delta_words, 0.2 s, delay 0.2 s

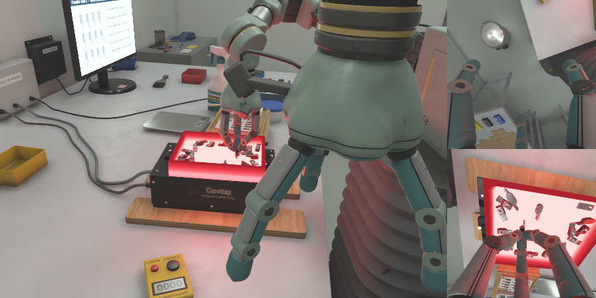R 43 358 743, 0 100 0, -89 0 46, 0, tips 0 -6 147, 7 7 147, -7 5 146. L 90 191 232, 0 100 0, 5 0 100, 142, tips 0 82 147, 71 -41 147, -71 -41 147. Base. Camera 517, 1 45 89, 100 -2 0

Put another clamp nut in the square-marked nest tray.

R up 14 tipaway 0t500509495i489490493m510494494 L right 0 tipaway 0 B500500500
